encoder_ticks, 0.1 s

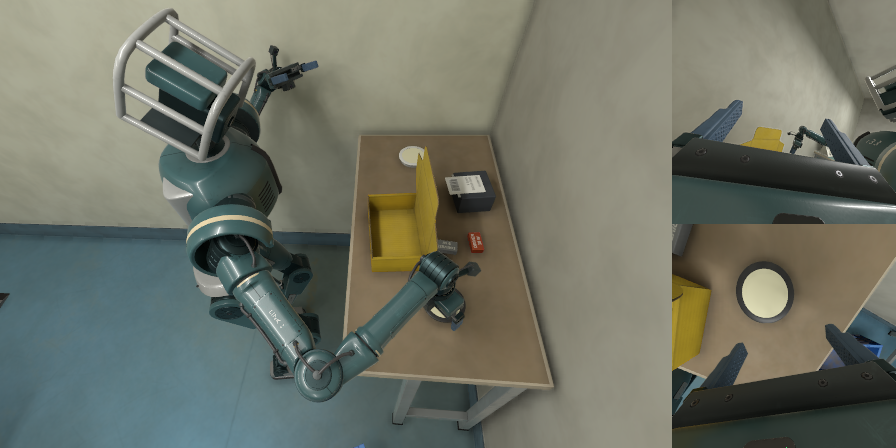R joints 61 64 -54 99 -103 91 6, 485 -365 123, 16 4 -99, 39 -92 2, 110. L joints -17 29 59 125 -31 66 -46, 286 362 377, 51 -72 47, -84 -53 10, 110. Torso joints 415. Base. Camera 225 -693 965, 7 60 -79, 98 -20 -7
2740,2780,1429,3170,873,3089,2116,110,1857,2375,2721,3471,1690,2800,1524,110,415,0,0,2048

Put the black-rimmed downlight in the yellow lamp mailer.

2727,2709,1387,3108,841,3102,2077,110,1890,2456,2641,3461,1636,2662,1577,110,415,0,0,2048
